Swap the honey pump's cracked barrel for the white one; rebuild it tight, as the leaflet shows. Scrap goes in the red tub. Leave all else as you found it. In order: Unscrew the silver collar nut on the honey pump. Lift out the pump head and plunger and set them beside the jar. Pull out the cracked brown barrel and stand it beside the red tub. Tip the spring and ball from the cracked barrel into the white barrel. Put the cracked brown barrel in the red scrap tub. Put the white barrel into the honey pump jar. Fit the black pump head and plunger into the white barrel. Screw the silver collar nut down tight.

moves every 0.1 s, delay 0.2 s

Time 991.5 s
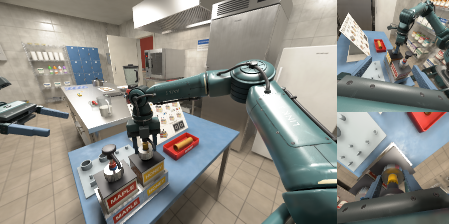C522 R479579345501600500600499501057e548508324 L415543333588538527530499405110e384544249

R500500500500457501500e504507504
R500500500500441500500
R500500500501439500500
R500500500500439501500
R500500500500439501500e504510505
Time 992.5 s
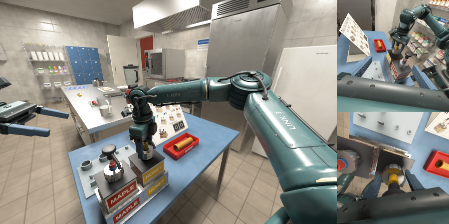C522 R479579344500600501506499600064e552517328 L415544333588538527530499405110e384545249

R500500500500491500500
hold
hold
R500499499500525500487
R500498499499550500500
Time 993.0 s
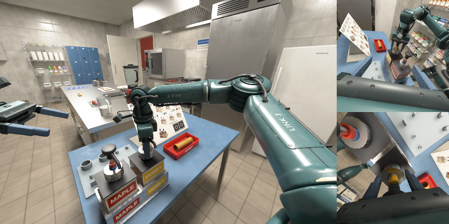C522 R479579345500600501470500595064e552517328 L415543333588538527530499405110e384544249

R499498500499560500500
R500499500500561501500e498488495
R500499500500561500500
R500499499500561500500
R500499500500561500500
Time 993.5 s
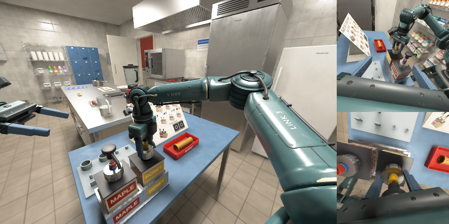C522 R479579344500600500547500588057e551514327 L415543333588538527530499405110e384544249

R500499499500561500500e496486493
R500499500499561500500
R500499500500553500510
R500499500500511500507
R500499499500466500500
